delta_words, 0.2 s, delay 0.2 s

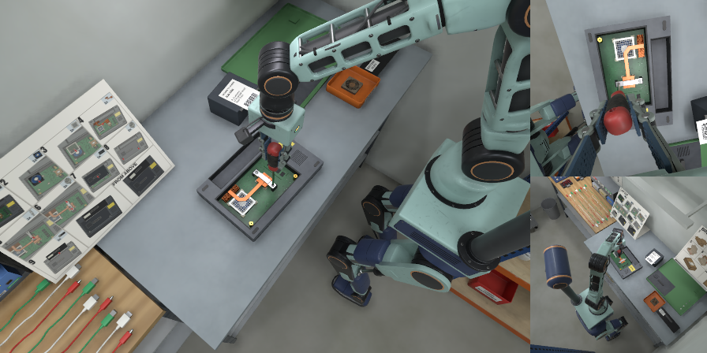R 25 699 403, 1 100 0, -82 1 57, 31. Base. Camera 884, 0 89 45, 100 0 0

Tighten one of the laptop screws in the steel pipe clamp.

R right 1 down 1 near 2 tipaway 1 cw 53 close 31 B500500500
